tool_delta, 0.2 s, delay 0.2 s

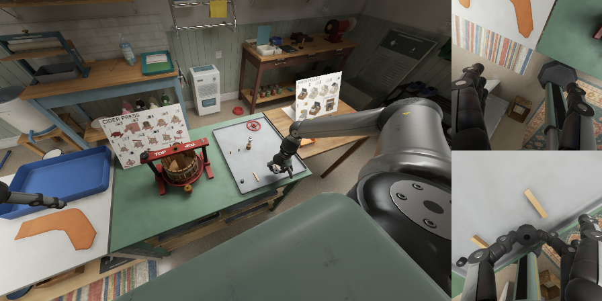R 296 739 431, 1 100 0, 97 0 -23, 27, tips 0 -23 144, 23 85 142, 0 22 146, -23 83 144. L -478 376 80, -16 98 -13, 77 21 60, 126, tips 0 76 145, 23 -74 147, 0 -74 147, -23 -74 147. Base. Head -24 52. Camera 1594, 1 79 61, 100 -1 0

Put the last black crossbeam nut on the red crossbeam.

R497461475500500490485t500519493i500495503m500471487r500499501 L500500500500500500500 B500500500
